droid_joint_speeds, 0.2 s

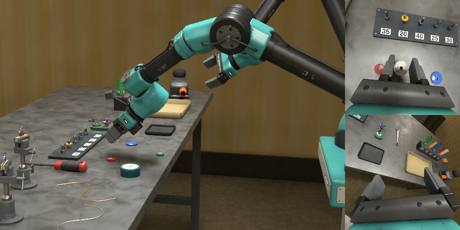R joints 1 17 130 33 -37 95, 559 -347 211, 85 -18 -49, 19 -77 61, 94. L joints -10 59 72 105 -19 64, 822 53 64, 70 -4 -71, -7 -100 0, 36. Camera 330 1778 550, 17 -96 -23, -98 -17 1

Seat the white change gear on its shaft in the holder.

[0.00, 0.00, 0.00, 0.00, 0.00, 0.00, 0.00, 0.18, 0.28, -0.82, 1.12, -0.21, -1.21, 0.68]
